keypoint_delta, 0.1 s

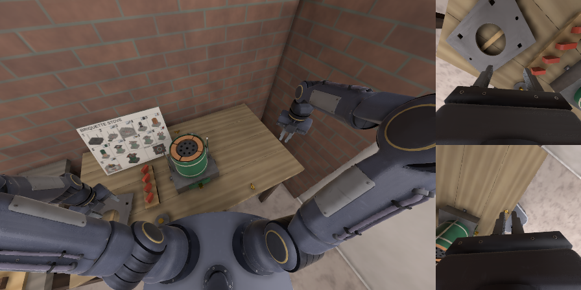R 290 489 403, -1 100 -1, 85 0 -52, 13. L -464 648 158, 1 100 0, 56 0 83, 68. Base. Camera 1592, 0 80 60, 100 0 0

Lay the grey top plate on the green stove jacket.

R524498498503501503501500500 L462546484491500505508500495 B500500500
